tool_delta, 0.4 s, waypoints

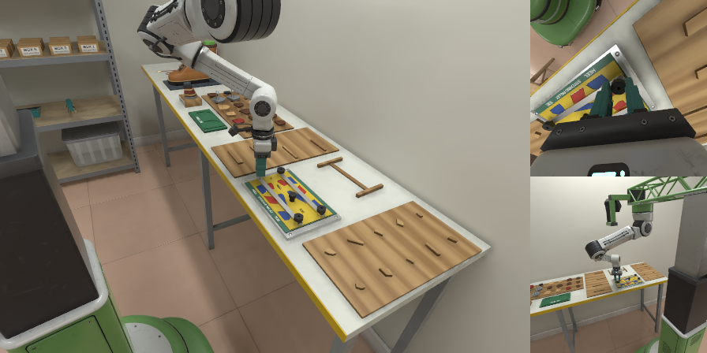R 11 538 816, 0 100 0, -8 0 100, 26. Base. Camera 1450, 3 57 82, 100 -5 0

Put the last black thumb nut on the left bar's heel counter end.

R500500508500500517474 B500500500
